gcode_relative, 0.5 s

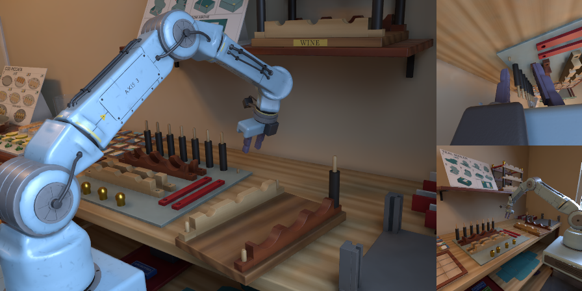R 702 -16 123, 8 36 -93, -97 22 0, 35. Camera -258 -655 492, 74 60 -30, 61 -79 -6

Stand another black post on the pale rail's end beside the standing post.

G91 G1 X35.0 Y103.3 Z-7.2 A0.3 B0.1 C-1.5 S35.5
